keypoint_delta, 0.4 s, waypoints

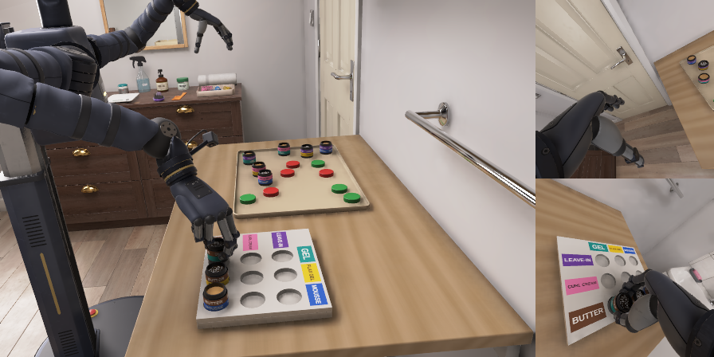R -118 415 684, -1 100 0, 75 0 -66, 31, tips 16 25 124, 23 71 125, 6 71 125, -10 43 56, -22 42 51. L -196 148 1548, 0 100 0, -95 0 -32, 96, tips 15 12 123, 21 -106 124, 4 -106 125, -13 -107 122, -28 -104 102. Base. Camera 467, -2 38 92, 100 6 0

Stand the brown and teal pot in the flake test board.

R500514501511501489489500508t503525492i498487497m500488496r500500500l501499500 L500500500 B500500500
